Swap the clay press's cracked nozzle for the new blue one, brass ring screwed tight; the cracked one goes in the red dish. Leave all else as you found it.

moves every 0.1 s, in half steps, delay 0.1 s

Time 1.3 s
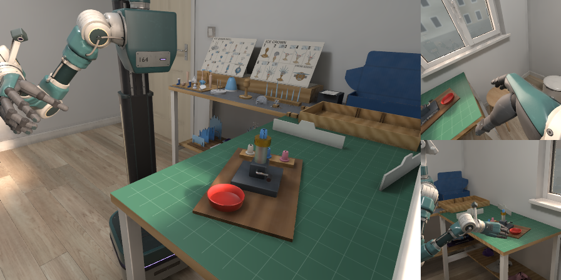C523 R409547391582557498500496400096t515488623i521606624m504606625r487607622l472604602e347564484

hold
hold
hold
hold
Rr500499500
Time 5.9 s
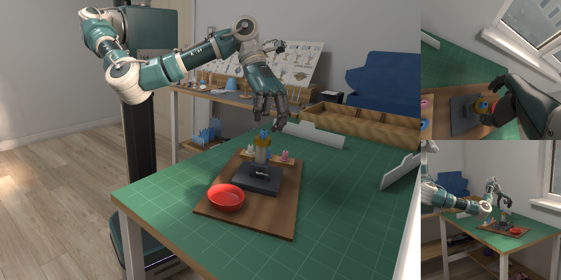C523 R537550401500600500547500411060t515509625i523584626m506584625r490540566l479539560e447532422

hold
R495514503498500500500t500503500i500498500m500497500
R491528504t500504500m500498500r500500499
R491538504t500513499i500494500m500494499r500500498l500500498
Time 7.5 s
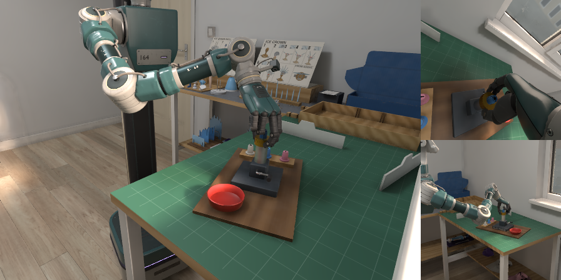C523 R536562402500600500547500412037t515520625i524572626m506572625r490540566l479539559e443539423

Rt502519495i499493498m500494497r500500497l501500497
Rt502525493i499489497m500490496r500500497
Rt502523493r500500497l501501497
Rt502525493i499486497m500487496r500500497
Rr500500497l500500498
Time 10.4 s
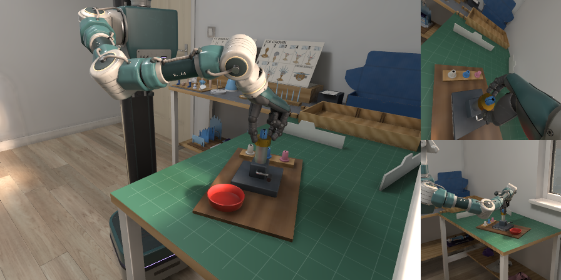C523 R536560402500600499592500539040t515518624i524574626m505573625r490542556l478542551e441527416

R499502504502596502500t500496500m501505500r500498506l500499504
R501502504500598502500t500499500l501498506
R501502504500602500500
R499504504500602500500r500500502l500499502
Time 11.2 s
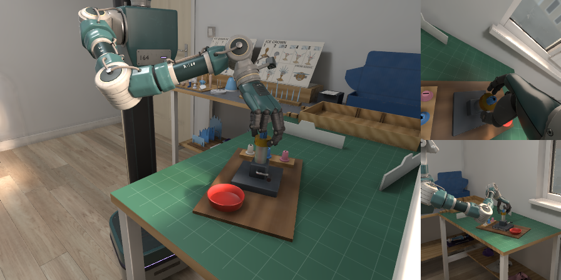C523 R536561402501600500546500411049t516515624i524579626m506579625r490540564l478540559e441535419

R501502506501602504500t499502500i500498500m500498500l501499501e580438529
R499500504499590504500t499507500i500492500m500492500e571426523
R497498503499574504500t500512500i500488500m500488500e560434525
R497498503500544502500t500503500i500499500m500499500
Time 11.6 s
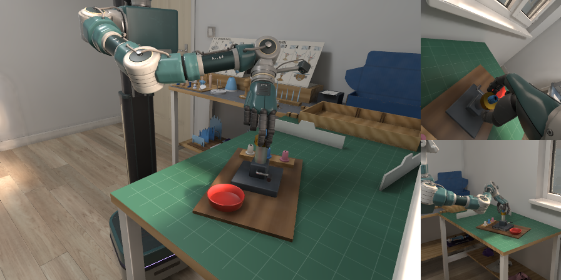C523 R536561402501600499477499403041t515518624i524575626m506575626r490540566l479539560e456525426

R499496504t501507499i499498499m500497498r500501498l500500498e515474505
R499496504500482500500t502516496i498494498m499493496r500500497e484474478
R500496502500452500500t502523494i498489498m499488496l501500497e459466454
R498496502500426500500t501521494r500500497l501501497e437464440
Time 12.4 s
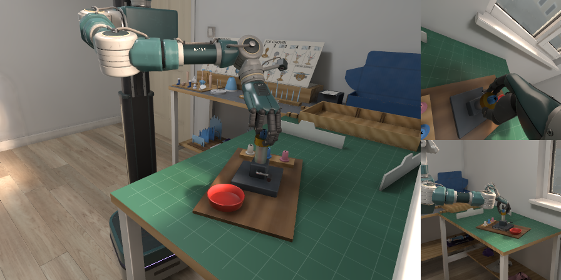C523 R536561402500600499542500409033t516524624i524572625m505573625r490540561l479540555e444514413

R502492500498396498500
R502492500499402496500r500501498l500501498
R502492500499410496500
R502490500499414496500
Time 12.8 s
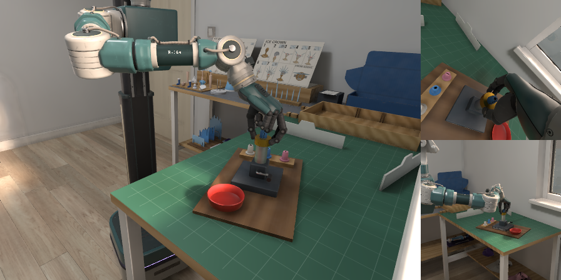C523 R535561402499600500592501461033t516524624i524571625m506573625r490540558l478540553e431514407

R504490501499416496500t500524493r500501499l500501499
R504490501501418496500
R504490501501416496500
R506492501499412496500r500501499
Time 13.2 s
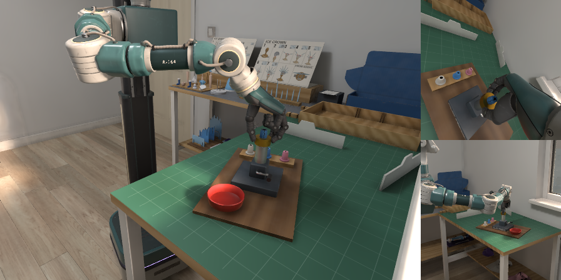C523 R535561402499600500597501522033t516523624i524571625m506572625r490541557l478542552e431517408

R506492501499418496500
R505492503501428496500
R505492505500450498500t498524493m500489497r499501499l500500499
R505492505500476498500
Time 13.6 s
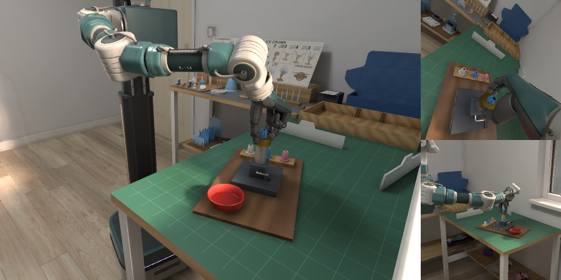C523 R535561402500600499570501571033t517523624i524571625m506571625r490542556l478542551e445516415

hold
Rt497525492
hold
hold
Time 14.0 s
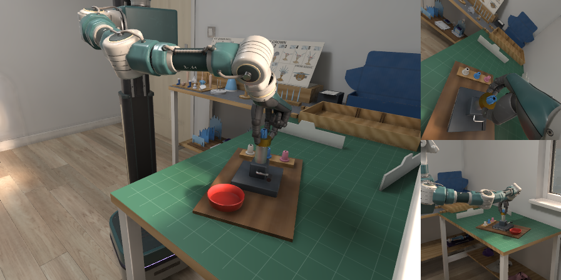C523 R535561401500600499566500575033t516523624i524571625m506571625r489543556l478542551e449514417

R503496505t498518495i499492498m501493497
R501498504500506500500t500505499i500498499m500498499
R499498504500528500500t501499500i500501500m500501500
R500498502500552500500t501499500i500502500m499501500e437514468
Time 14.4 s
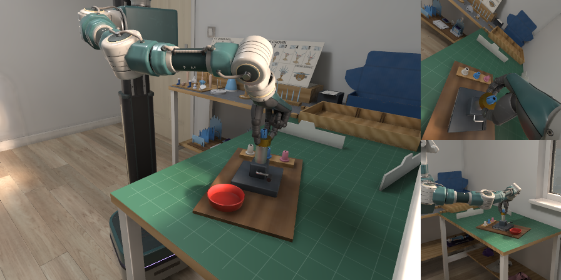C523 R536561402500600499569501572035t515521624i524571625m506572625r489543556l478542551e448515416

R500498502502572500500t501499500i500502500m500502500
R499498504502584500500t501499500i500503500m500503500
R499498506502586500500t500494500i500506500m500506500r500499502l500499501
R501498506502584500500r500498504l501499504
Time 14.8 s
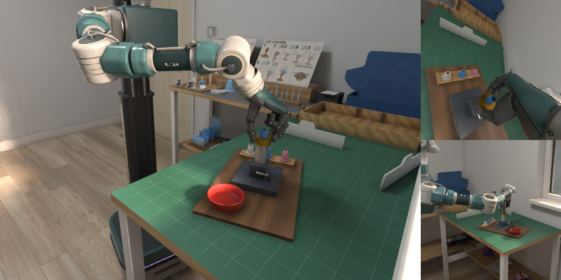C523 R535561402500600499597501525040t516519624i524575625m506574625r489543556l478542551e434517409

R503498505500582500500t499496500i499503500m500504500l501498506e483494492
R501500504500584500500r500499506l501500504
R502500502502586502500l500500502
R502498502502592502500m501500500r500500504l500500502
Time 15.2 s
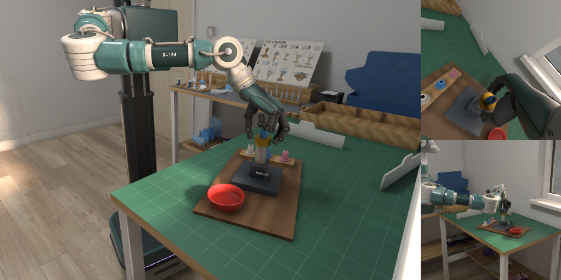C523 R536561402500600499593500464049t515515624i523579625m506579625r490541561l478540556e429515407

R501500504502598502500
R501500504500602502500r500500502
R502500502500604502500r500500502l501500501e580500539
R502500502502604502500l501500501
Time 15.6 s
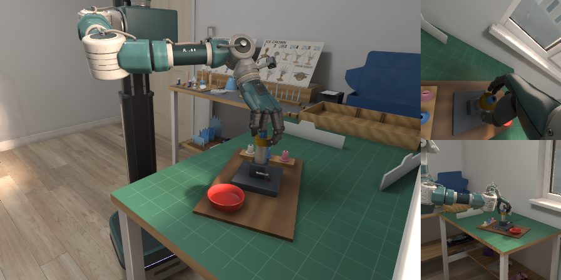C523 R536560402501600500545499411049t515514624i523579625m507579625r490541565l478540558e438515411

R499502504501602504500t500502500i500499500m500498500l501499502e591482554
R499504506501590504500t500507500i500493500m500493500e583464552
R499498504499574504500t500512500i500489500m500488500e569464549
R497498503500546502500t500508500i500492500m500492500
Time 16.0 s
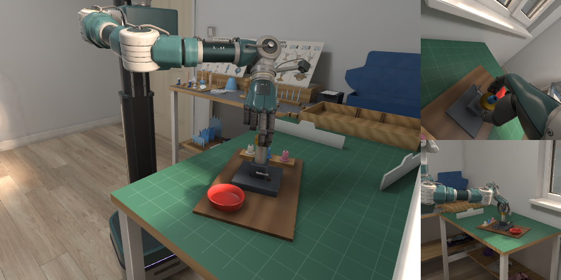C523 R536561402501600499477500403042t515518624i523575625m507575625r490541566l479539560e455512421

R499498504502514502500t500503499i500501500m500499499l500500499
R499498506502480500500t501509497i499499499m499496497r500500497l500500498
R499498504500452500500t502517496i499494499m499492497l501500497
R498498502500426500500i499492498m500490496r500500497
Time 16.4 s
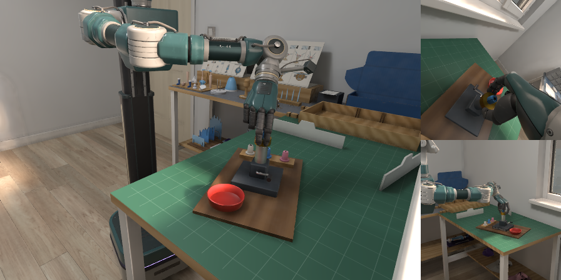C523 R536561402500600499475500403036t516523624i523574625m506574625r490541565l479539558e459509424

R498496502500408498500t500517496i499489498m500488497r500500497l501501497
R498496502498400498500
R500496502498398498500r500500497l500500498
R500496502500398498500t500518496r500501497l500500498e424502465
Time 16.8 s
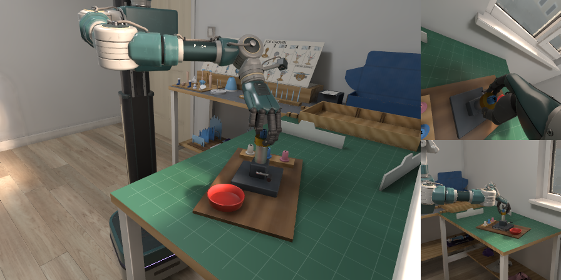C523 R536561402500600499542500409034t516523624i523572625m506572625r490540561l479540555e444510413

R500494502500398498500l500500498
R500494500499406496500
R500494500499414496500t499518495r500501497l500501498
R500494500500418498500
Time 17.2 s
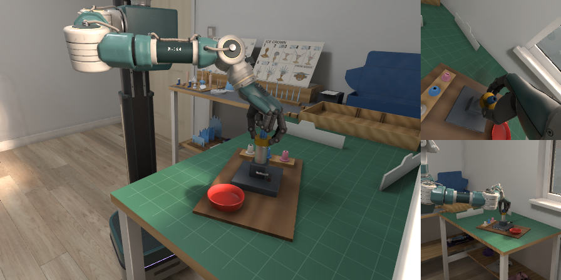C523 R535561402499600499592500460034t516523624i523572625m506572625r490541559l479540553e430511407

R500494500500420498500
R502496500501422496500
R502496500501418496500r500501499l500501499
R502496500498414498500
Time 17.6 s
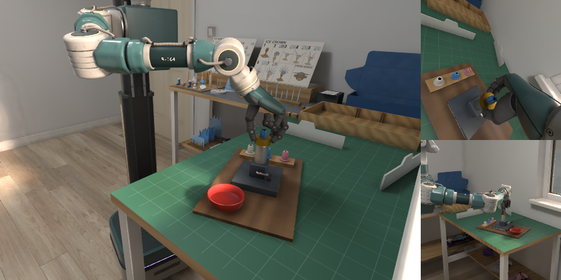C523 R535561402499600499598501519034t516523624i523572625m506572625r490542556l478541551e430514407

R502496500500416498500
R502498502500426498500
R502498502500446498500t499510498i500495499m500494498
R502498502500472498500t500501500i500499500m500499500
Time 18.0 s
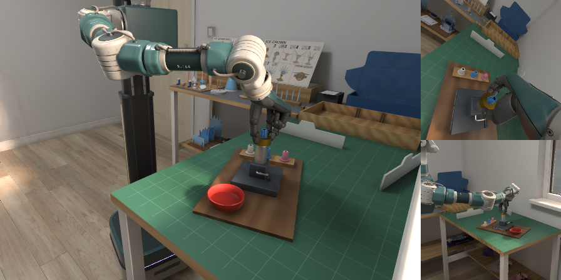C523 R535561402500600499572501570034t517523624i523572625m506572625r490543556l478542550e444515414

R502498502502504500500t500499500i500501500m500501500e502494500
R499496504502538500500t499499500i499502500m500502500e456504474
R499496504502562500500t499499500i500503500m500503500
R499498504502576500500t499498500i500503500m500503500
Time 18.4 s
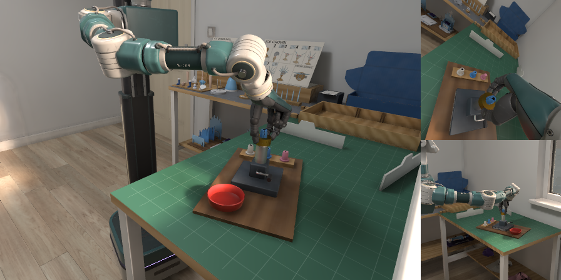C523 R536561401500600499580501561038t517520624i523574625m506573626r490543556l478542550e443514413

R499498504502582500500t499494500i500505500m500505500r500499502l500500502
R501498504502580500500t499495500i500503500r500498506l500499503
R501498504502578500500i500502500r500499505l501498506
R501500506502580502500r500499503l501499503e491500496
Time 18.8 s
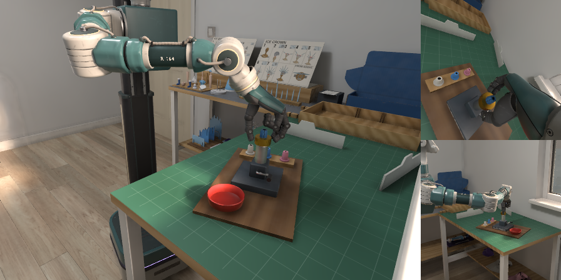C523 R535561401500600500600500506048t516515624i523578625m506578626r490541559l478541553e430513407

R501500504502586502500r500500502l501498504e505510503
R501500504500590502500r500500502l501499503
R502498502500596502500r500500502
R503500503500600502500r500500502l500500502
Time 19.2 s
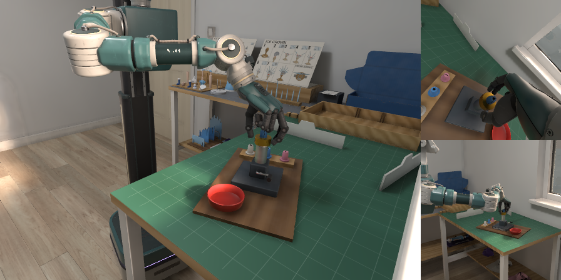C523 R535561402500600500583500444049t515515624i524578625m506579626r490541563l479539558e430513407

R502500502500602502500r500500502
R501502504502604502500r500500502l500500501
R499502504501604504500e589498552
R499502506501600504500t500504500i500497500m500496500r500499501e590480556
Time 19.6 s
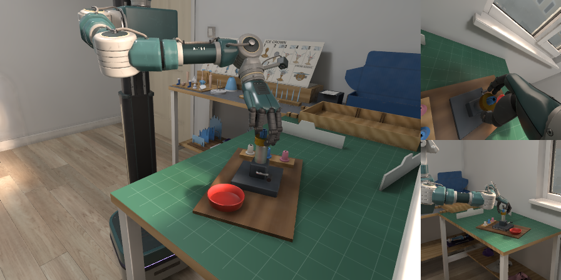C523 R536560402501600500522500402049t515515624i524578625m506579626r490541565l479539559e444514413

R499500506501586504500t500509500i500491500m500490500e579468553
R499500504501566504500t500505500i500494500m500494500e563472548
R497500503500536502500t500506499i500498500m500497499
Rt500510498i499497499m500496498r500500497l500501498
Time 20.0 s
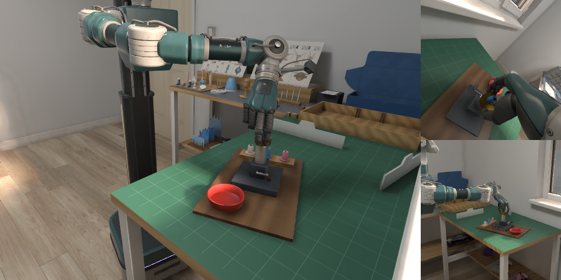C523 R536560401500600499466499406037t515521624i524572625m506574626r490540566l479539559e459509424

Rt501518496i499493499m500492497l501500497
R497498503t501516496i499492498r500500497
Rt501518496i499489498m500489497r500500497l501501498
Rm500488497r500500497l501500498
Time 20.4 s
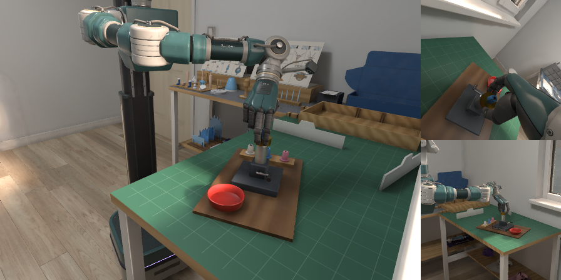C523 R536560402500600499465499406034t516524624i524573625m506574625r490540563l479539557e461509425

Rl500500498
Rr500500497l500500498
hold
R498498502m499490497r500501497l500501498
R496498501500494500500
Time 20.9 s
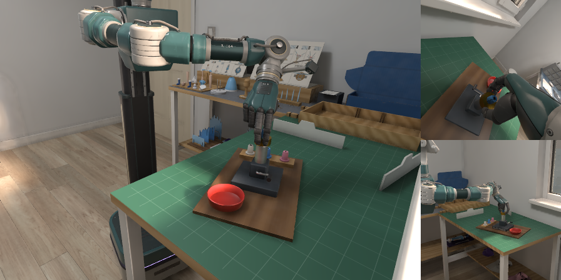C523 R536560402500600499465499407034t516524624i524572625m507573625r491540559l479540554e461509425

R496498501500472500500
R496496501500446500500r499501499l500501499
R498496500500420498500e433494449
R498496500498404498500
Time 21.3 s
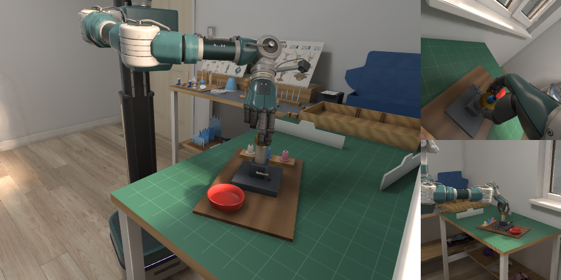C523 R536561402500600500492500400034t517523624i524572625m506572625r490541557l479541552e455509420

R498496502498398498500t499519495r500502499l500501499e417492450
R498496502498396498500
R498496502498396498500
R500494500498398498500e442500475
